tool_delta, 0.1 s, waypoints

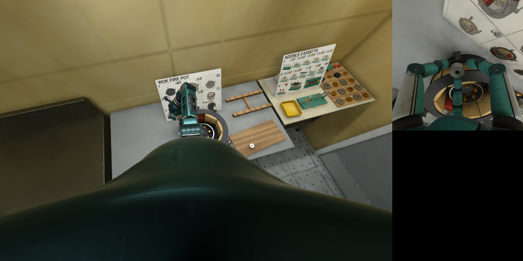R -107 778 444, 1 100 1, 94 -1 33, 42, tips 0 -30 152, 25 14 152, -26 15 152. Base. Camera 911, 0 91 41, 100 0 0

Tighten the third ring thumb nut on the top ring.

R500499500501500474481t500511501i492495501m510494501 B500500500
